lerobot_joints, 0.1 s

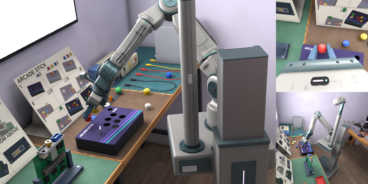R joints -29 46 64 119 -97 37 -101, 176 544 115, 12 54 -84, 98 -21 1, 32. Torso joints 494. Base. Camera -1238 284 867, 90 3 -43, -1 -100 -9
{"j1.pos": -29.4, "j2.pos": 45.8, "j3.pos": 64.2, "j4.pos": 118.8, "j5.pos": -97.4, "j6.pos": 36.9, "j7.pos": -101.3, "grip.pos": 29, "t1.pos": 494.3, "forward.pos": 0.0, "left.pos": 0.0, "turn_left.pos": 0.0}

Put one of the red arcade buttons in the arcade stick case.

{"j1.pos": -23.0, "j2.pos": 41.5, "j3.pos": 66.9, "j4.pos": 128.2, "j5.pos": -101.5, "j6.pos": 35.2, "j7.pos": -94.2, "grip.pos": 20, "t1.pos": 495.3, "forward.pos": -0.1, "left.pos": 0.0, "turn_left.pos": 0.0}
